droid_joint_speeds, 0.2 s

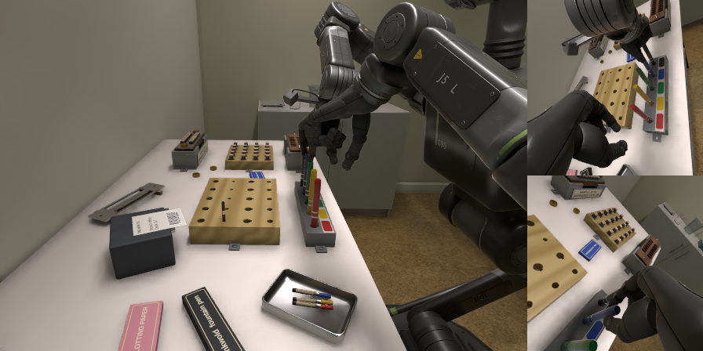R joints 134 13 -116 114 105 -99 162, 411 -105 144, 0 0 -100, 26 -96 0, 4, tips 15 33 124, 16 60 126, 6 45 63, -10 43 56, -22 42 51. L joints 93 56 -54 129 94 -81 20, 388 134 223, 0 0 -100, -58 81 0, 6, tips 15 -32 125, 15 -61 125, 7 -44 75, -9 -41 66, -21 -39 60. Torso joints 181. Base. Camera 522 641 402, 1 -92 -39, -100 -1 1

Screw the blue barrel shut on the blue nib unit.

[0.10, 0.12, 0.01, 0.36, -0.44, 0.21, -0.57, 0.92, 0.000, -0.016, 0.000, -0.001, 0.014, 0.001, 0.000, 0.000, 0.000, 0.000, 0.000, 0.000, 0.000, 0.000, 0.000, 0.01, 0.00, 0.01, 0.00, 0.01, 0.00, 0.00, 0.94, 0.000, 0.000, 0.000, 0.000, 0.000, 0.000, 0.000, 0.000, 0.000, 0.000, 0.000, 0.000, 0.000, 0.000, 0.000, -0.002, 0.000, 0.000, 0.00]
